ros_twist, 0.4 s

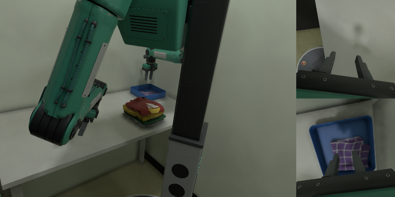R 314 -723 134, 8 -11 -99, -52 -85 5, 32. L 341 61 93, 26 22 -94, 65 -76 1, 49. Base. Camera -182 719 603, 29 -88 -38, -93 -35 9

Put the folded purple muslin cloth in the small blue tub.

right_twist: {linear: {x: 0.066, y: 0.153, z: 0.076}, angular: {x: -0.01, y: -0.15, z: 0.02}}
right_gripper: {position: 0.041}
left_twist: {linear: {x: 0.000, y: 0.000, z: 0.000}, angular: {x: 0.00, y: 0.00, z: 0.00}}
left_gripper: {position: 0.049}
cmd_vel: {linear: {x: 0.000, y: 0.000}, angular: {z: 0.000}}
